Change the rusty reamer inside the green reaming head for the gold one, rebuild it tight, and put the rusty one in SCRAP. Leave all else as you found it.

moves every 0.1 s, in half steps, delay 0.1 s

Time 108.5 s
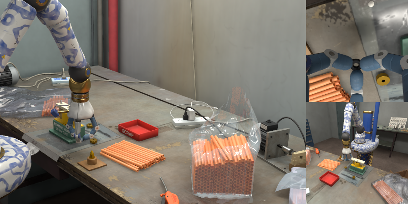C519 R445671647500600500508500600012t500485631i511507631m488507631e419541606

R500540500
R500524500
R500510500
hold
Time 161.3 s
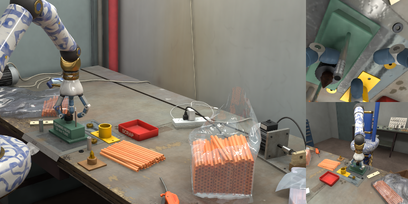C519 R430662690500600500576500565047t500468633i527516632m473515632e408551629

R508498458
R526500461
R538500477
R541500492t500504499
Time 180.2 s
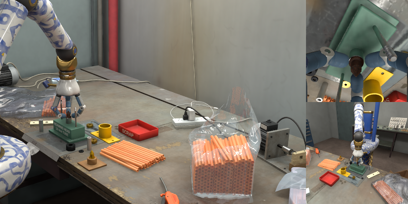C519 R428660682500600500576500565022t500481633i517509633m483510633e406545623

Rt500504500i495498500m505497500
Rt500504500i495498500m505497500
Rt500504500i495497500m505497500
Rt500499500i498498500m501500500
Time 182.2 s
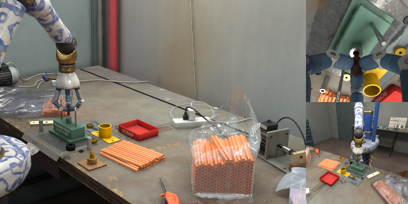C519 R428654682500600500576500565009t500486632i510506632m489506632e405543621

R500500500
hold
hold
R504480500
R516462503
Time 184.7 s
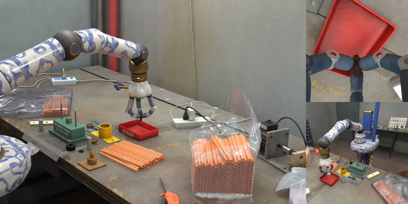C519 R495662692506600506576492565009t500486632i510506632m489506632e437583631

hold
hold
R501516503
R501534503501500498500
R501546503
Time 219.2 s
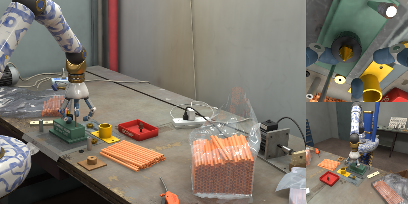C519 R436662682500600500576500565047t500468632i528516632m473516633e411549624

R466500533
R484500541
R500500539t500503499
R497500527t500505498
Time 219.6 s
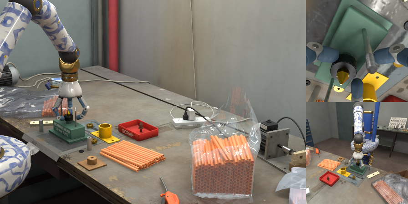C519 R429662687500600500576500566049t500465634i528516632m473516633e408549627

R487500510
R482498486
R488498468t500499500
R500498461
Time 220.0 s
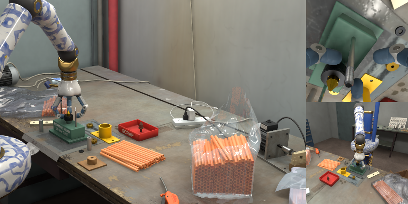C519 R427662689500600500576500565046t500470632i528516632m473516633e407550628

R506500461
R506500476
hold
hold
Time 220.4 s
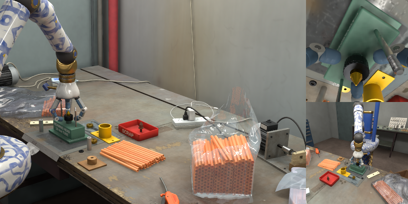C519 R428662682500600500576500565047t500469632i528516632m473516633e407547624

R523500493e516502494
R544500484e526504490
R549500493
R535498509
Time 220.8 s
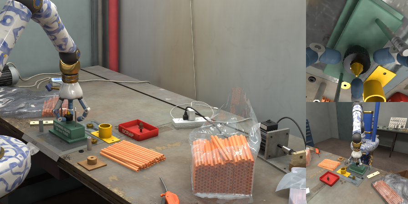C519 R432662680500600500576500565047t500469632i528516632m473516633e410547623

R516500514
R500500511
R480498506
R465498504
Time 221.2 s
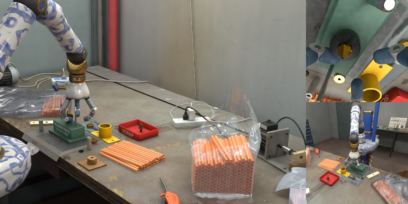C519 R436662682500600500576500565047t500468632i528516632m473516633e412549624

R460498517
R464500532
R485500539
R498500539t500504499
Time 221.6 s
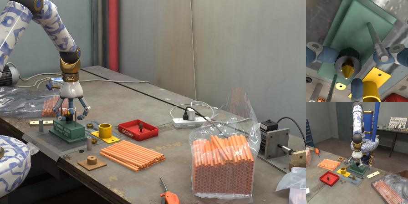C519 R430662685500600500575500566049t500466633i528516632m473516633e409549626

R494500524
R486500503t500505499
R489498469
R505498448t500499500
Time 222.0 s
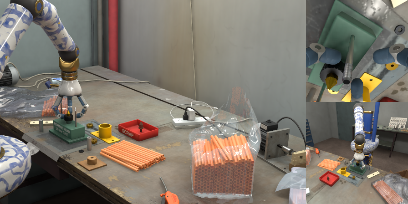C519 R428662689500600500576500565046t500469632i528516632m473516633e408550628

R532500451
R550500470
R543500497
R520500513
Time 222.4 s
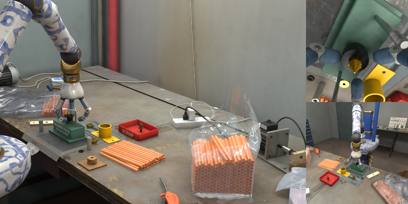C519 R433662681500600500576500565047t500469632i528516632m473516633e410547623

R492500514
R471500507
R460498517t500501500
R464500532
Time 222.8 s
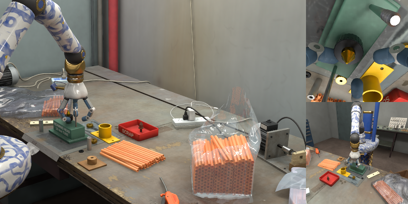C519 R434662682500600500576500565048t500467633i528516632m473516633e411548624

R485500539t500503499
R500500539t500504499
R494500524
R486500503t500505498
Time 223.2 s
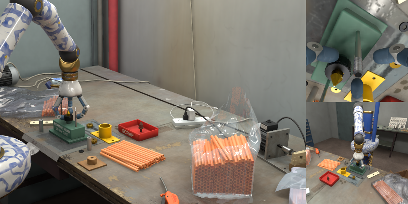C519 R429662689500600500576500565049t500465634i528516632m473516633e409551628

R489498469
R507498449t500499500
R532498451
R550500470
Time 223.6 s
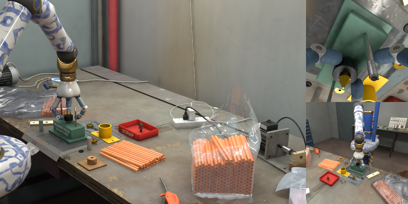C519 R428662684500600500576500565046t500470632i528516632m473516633e408548625

R541500496
R520500513
R490500513
R471500507
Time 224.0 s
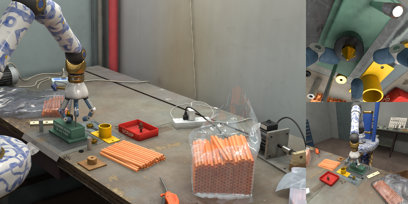C519 R436662682500600500576500565047t500468632i528516632m473516633e412549624

R462498518
R467500531
R485500539t500503499
R498500540t500504499
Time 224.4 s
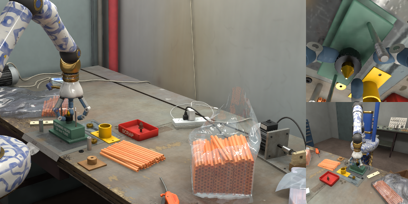C519 R430662685500600500575500566049t500466633i528516632m473516633e409549626

R496500529
R487500510t500506498
R483498484t500502499
R488498467t500499500
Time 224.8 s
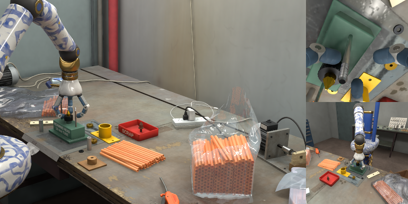C519 R428662690500600500576500565046t500470632i528516632m473516633e408551629

R500498461
R507500464
R506500476
hold
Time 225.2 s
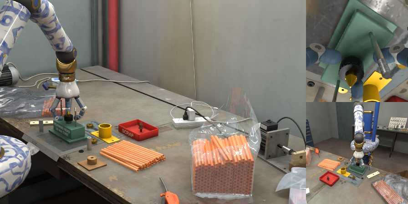C519 R428662683500600500576500565047t500469632i528516632m473516633e408547625

hold
hold
R523500493
R545500487
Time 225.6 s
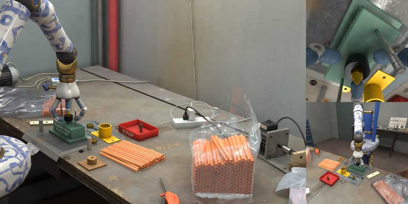C519 R428662682500600500576500565047t500469632i528516632m473516633e408547624

R548500495
R536498507
R516500514
R499500513
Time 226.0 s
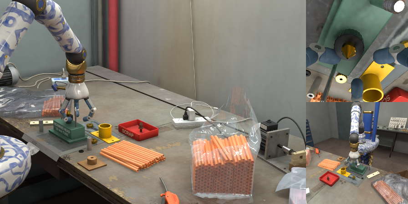C519 R437662681500600500576500565047t500469632i528516632m473516633e412548624

R480500506
R465498504
R458498516
R463500534t500501500
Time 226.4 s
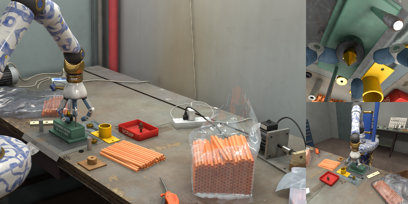C519 R433662682500600500575500566048t500466633i528516632m473516633e411548624

R484500541
R500500539t500504499
R495500526
R487500510t500506498
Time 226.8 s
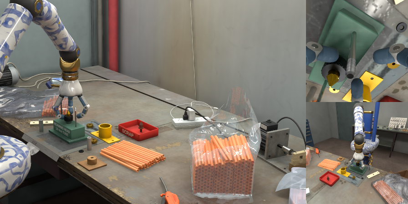C519 R429662690500600500576500565048t500466633i528516632m473516633e409551628

R483498484t500502499
R488498467t500499500
R500498461
R507500464
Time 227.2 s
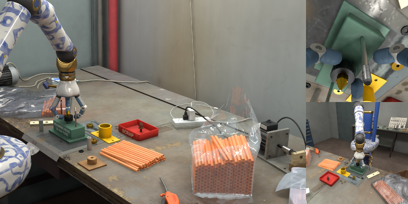C519 R427662686500600500576500565046t500469632i528516632m473516633e407549627

R506500476
hold
hold
hold
hold
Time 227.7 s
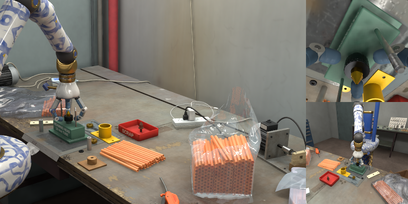C519 R428662682500600500576500565047t500469632i528516632m473516633e407547624

R523500493
R543500486
R548500495
R536500507
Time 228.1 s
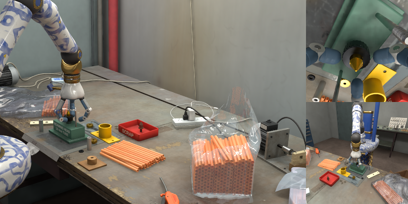C519 R434662680500600500576500565047t500469632i528516632m473516633e409547623

R516500514
R499500513
R480498506
R470498500
